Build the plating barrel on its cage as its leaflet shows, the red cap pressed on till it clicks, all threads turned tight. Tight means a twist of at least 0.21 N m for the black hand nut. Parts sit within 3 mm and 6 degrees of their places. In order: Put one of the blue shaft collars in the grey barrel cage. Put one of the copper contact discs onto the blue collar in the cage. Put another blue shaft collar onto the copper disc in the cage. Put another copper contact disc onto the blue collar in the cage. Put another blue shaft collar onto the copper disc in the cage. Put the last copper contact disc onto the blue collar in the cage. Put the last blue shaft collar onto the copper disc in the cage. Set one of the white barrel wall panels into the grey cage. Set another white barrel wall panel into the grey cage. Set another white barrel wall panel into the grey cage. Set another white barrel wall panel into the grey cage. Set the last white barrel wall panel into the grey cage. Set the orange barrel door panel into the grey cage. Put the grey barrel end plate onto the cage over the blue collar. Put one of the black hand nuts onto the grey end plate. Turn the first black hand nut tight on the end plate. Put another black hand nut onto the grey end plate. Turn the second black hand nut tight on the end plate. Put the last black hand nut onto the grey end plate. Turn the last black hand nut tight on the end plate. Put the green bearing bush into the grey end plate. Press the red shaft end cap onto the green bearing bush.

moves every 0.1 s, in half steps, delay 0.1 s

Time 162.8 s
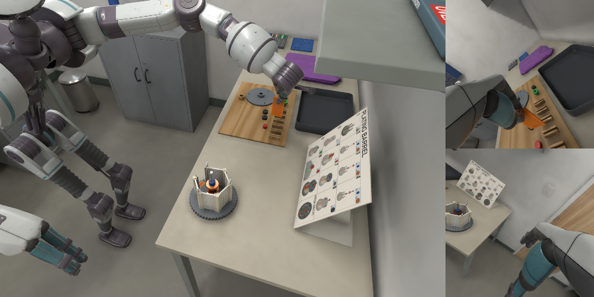C548 R413628297501600500597499475119t521486652i530630654m506630655e302647284 L556668475492598519473517405000t521449653i525432655m509444579e468585508

L416474403503552506500e487442527
L416472406503554506500e486444517
L414474405503554506500e486446508
L414476405501554504500e487454504
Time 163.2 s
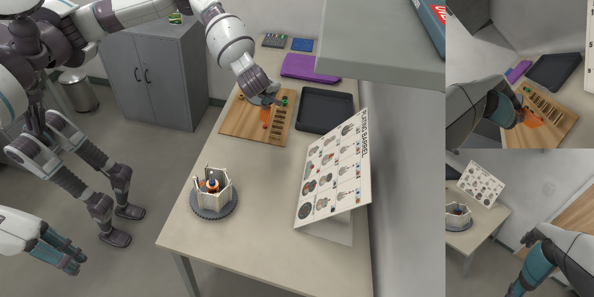C548 R413628297501600500597499475119t521486652i530630654m506630655e302647284 L537662455499597525437518424000t521449653i525432655m509444579e465573512

L414470405503554503500e489458497
L413474406504554504500t507467484e490464490
L416472403503554503500e490464484
L414474405503554503500e489462483
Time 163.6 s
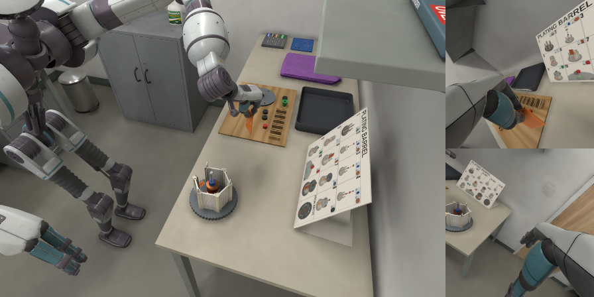C548 R413628297501600500597499475119t521486652i530630654m506630655e302647284 L519656435508596527413520456000t521449653i525432655m509444579e463564510

L414472405503554503500e489464480
L413472406503554500500e490470476
L413474406503554500500e490470476
L416472406503554500500e490472473
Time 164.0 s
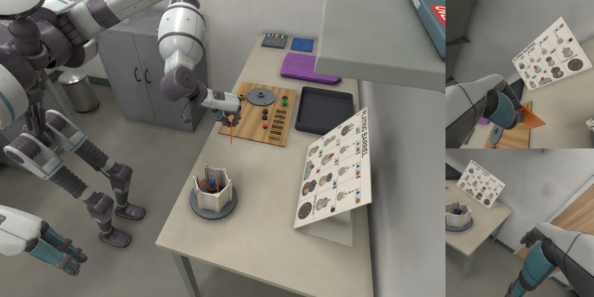C548 R413628297501600500597499475119t521486652i530630654m506630655e302647284 L501650415519595524402521494000t521449653i525432655m509444579e460556505

L416474406503554500500e490474473
L416474406503554500500e490474473
L418484412503552500500e493482470
L424498418501550499500e497494469
